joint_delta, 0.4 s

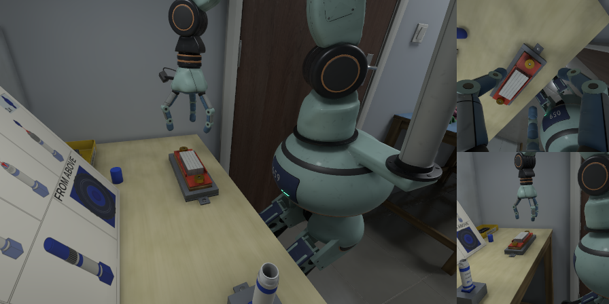R joints 21 5 133 7 33 138, 291 -115 125, 0 0 -100, -96 -26 0, 94, tips 0 -56 147, 47 27 147, -47 27 147. Torso joints 200. Base. Camera 360 469 337, -27 -85 -45, -96 27 7

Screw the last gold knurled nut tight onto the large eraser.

R505400515488588511506t500498500i503502500m497502500
